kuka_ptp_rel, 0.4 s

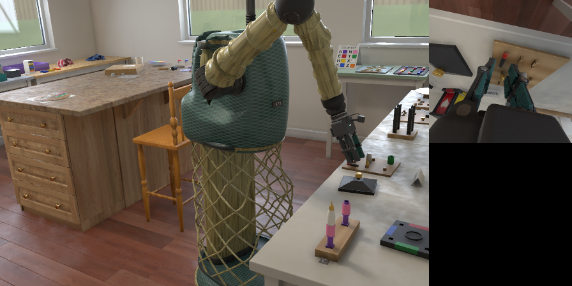R joints 125 5 50 134 -116 -51 -57, 518 90 52, 42 9 -90, -21 98 0, 30. Torso joints 640. Base. Camera 1441 -1271 655, -76 57 -32, 62 79 -5

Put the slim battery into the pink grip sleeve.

PTP_REL {A1 -0.29, A2 5.38, A3 5.09, A4 -4.53, A5 32.91, A6 0.70, A7 -28.25}
